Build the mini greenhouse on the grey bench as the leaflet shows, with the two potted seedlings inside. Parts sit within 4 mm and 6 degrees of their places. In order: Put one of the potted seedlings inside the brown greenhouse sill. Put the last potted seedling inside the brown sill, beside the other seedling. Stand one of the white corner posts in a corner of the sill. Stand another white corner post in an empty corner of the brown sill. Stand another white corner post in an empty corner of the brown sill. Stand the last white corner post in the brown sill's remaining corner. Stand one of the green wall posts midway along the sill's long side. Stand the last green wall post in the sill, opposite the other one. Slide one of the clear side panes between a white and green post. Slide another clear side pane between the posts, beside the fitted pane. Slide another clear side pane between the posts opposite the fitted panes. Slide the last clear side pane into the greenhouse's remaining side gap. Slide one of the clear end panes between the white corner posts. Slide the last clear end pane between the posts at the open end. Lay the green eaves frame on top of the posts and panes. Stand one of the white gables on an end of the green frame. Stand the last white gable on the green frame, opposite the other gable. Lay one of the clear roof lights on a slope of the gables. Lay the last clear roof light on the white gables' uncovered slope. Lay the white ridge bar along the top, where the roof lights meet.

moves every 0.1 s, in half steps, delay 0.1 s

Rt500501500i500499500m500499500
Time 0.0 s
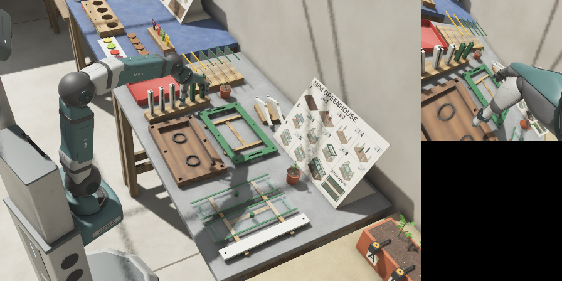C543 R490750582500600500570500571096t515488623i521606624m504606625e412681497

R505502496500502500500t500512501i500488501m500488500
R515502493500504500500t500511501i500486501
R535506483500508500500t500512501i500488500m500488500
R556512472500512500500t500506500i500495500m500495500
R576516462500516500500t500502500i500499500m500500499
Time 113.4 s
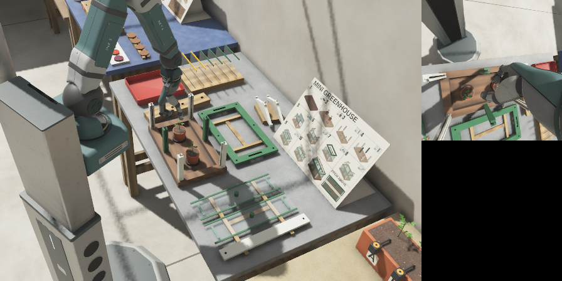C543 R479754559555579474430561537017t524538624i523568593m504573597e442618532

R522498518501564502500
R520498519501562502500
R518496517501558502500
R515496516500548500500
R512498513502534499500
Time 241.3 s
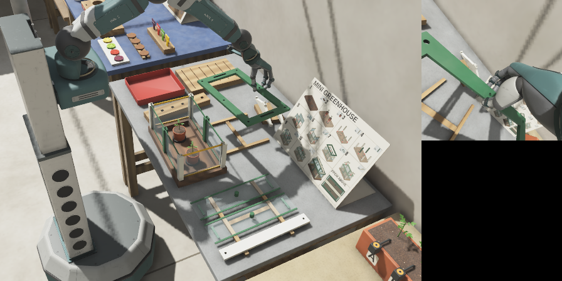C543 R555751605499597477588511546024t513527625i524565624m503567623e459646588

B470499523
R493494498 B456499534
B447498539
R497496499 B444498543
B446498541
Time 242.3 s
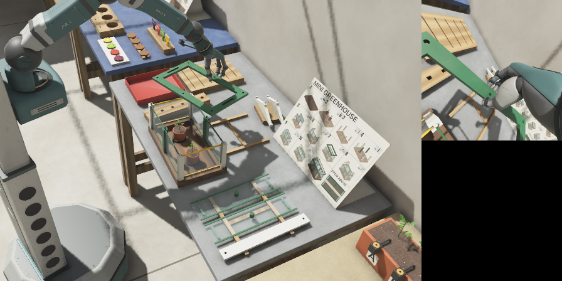C543 R510750619505597478577511563024t513527625i524565624m503567623e421646582

R503500501
hold
hold
hold
hold
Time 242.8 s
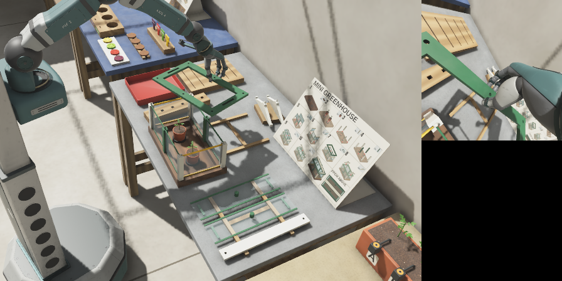C543 R510751619504597478577511563024t513527625i524565624m503567623e421646582

hold
R498500488500502500500
R496502474501506502500
R492504448501512502500
R491504423503516501500
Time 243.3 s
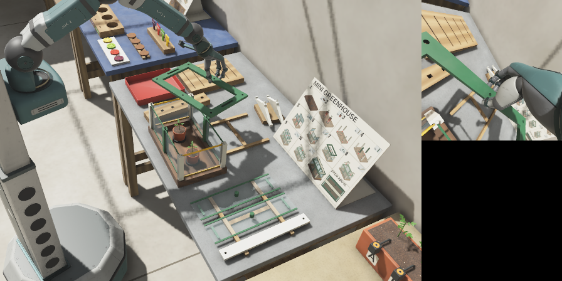C543 R510751617503597478578511562024t513527625i524565624m503567623e420645581

R488506405503520501500
R487508395503522501500
R487510391503524501500
R488512393503524503500
R490516405501522504500
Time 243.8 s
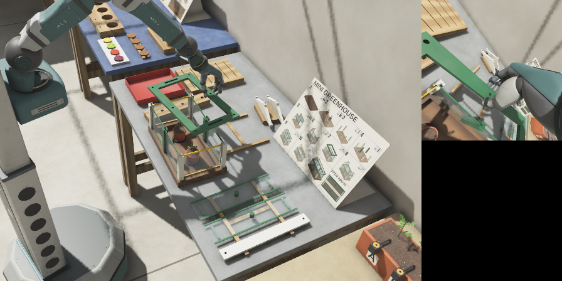C543 R506753593499598481588509546024t513527625i524565624m503567623e419639571

R491520423501518502500
R493522450500512500500
R498520473
R500510487
hold
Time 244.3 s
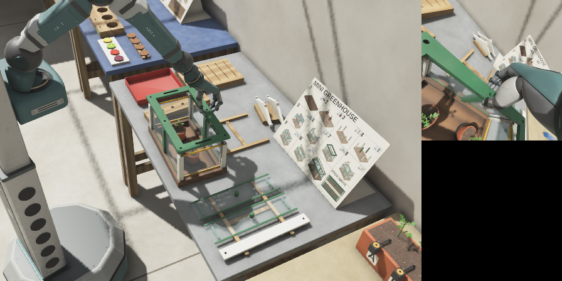C543 R504759577496599483594509534024t513527625i524565624m503567623e420639564

hold
hold
R500500500
hold
hold
hold
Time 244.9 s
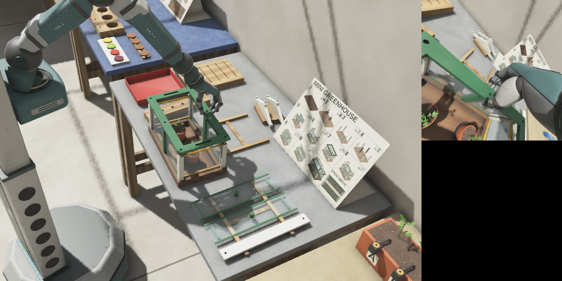C543 R504759576496598483594509534024t512527625i524565624m503567623e421640564

R499500498501502502500
R499502498
R499506498
R500510500499500503500
R500510500
R500510500
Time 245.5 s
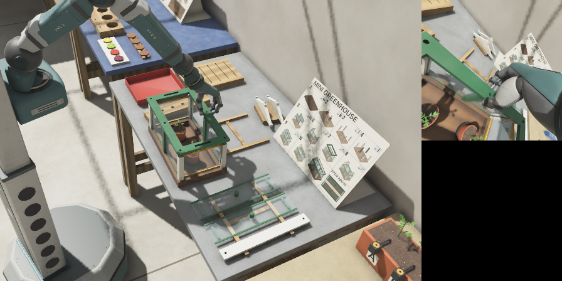C543 R504761576495599483594510533024t512527625i524565624m503567623e421641564

R499510498
R499510498
R499510498
R500510500
R500508500
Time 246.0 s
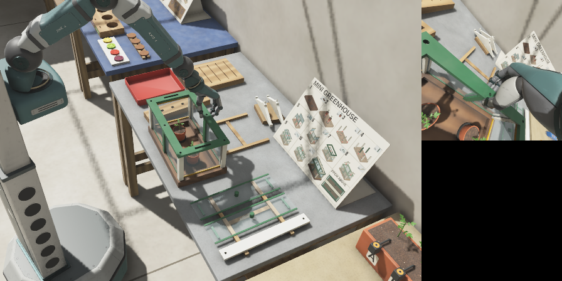C543 R504764576495598483594511533024t512527625i524565624m503567623e423642564

R499504498
R499500498
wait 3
R500500500500500500500t504522494i499490497m500491497
Rt501506499i500497499m500497499
Rt500499500i500501500m500501500
R499500498t500497499i500504500m500504500
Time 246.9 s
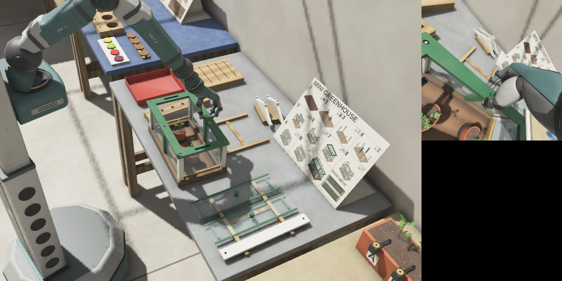C543 R504765576495599483594510533025t513526626i524565624m503567623e423643564

Rt500495499i500506500m500506500
Rt501489499i499512501m500513502
Rt502492499i498508501m501509502
Rt502497500i498504501m501502502
Ri498500500
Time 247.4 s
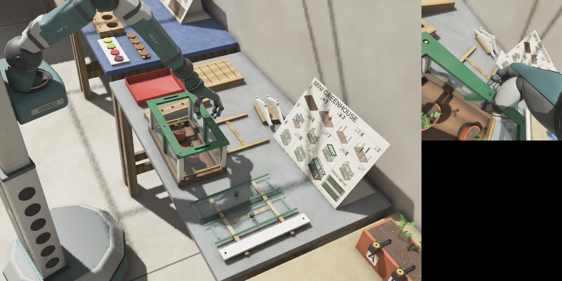C543 R504765576495598483594510533046t514516625i523576625m503579624e423643564

Rt501502500
hold
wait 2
R500496500
R500490500
R500478500
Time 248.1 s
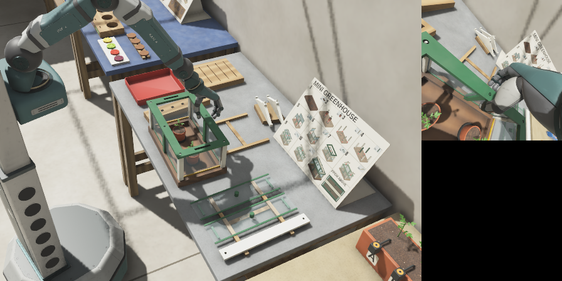C543 R504765576495598483594511533044t515517624i521576625m504576625e423643564

R497468499
R489460499
R480456498
R472458496
R469466495
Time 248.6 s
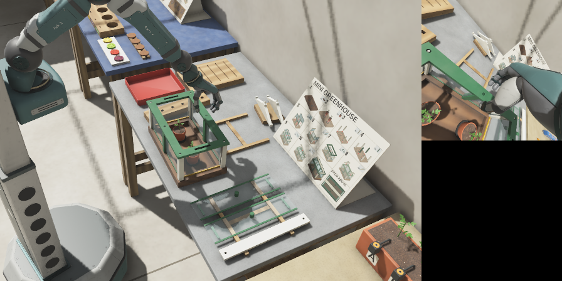C543 R502756576495598483594510533044t515517624i521576625m504576625e418637563

R476478497
R485490498
R491496499
hold
hold
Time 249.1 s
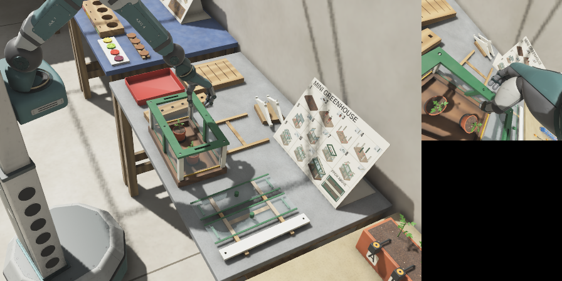C543 R496751575495598483594510533044t515517624i521576625m504576625e413631563

hold
B500500499
B502500492
B507500479
B512500464
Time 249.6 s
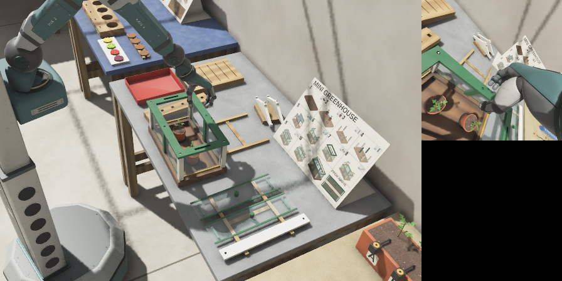C543 R496750573495598483594510532044t515517624i521576625m504576625e413631562

R504502499 B516499450
R501502497500502500500 B519499438
B522499430
R500500500 B524498425
R502500499 B525498422
